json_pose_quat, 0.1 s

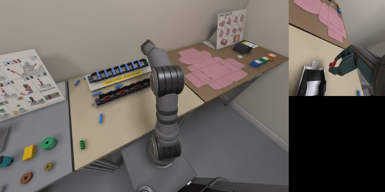R 423 -233 926, 0 -1 -100, -54 -84 0, 16, tips 13 19 104, 12 59 105, 5 37 54. Base. Head -27 52. Camera 7 124 1375, 55 -29 -78, -46 -89 0
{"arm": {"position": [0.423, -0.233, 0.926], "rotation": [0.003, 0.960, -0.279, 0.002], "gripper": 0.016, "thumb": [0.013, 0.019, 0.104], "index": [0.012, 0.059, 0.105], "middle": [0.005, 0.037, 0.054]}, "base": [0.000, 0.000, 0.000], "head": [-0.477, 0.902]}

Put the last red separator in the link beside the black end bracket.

{"arm": {"position": [0.444, -0.180, 0.927], "rotation": [0.003, 0.995, -0.100, 0.002], "gripper": 0.001, "thumb": [0.012, 0.031, 0.101], "index": [0.014, 0.046, 0.102], "middle": [0.005, 0.038, 0.053]}}
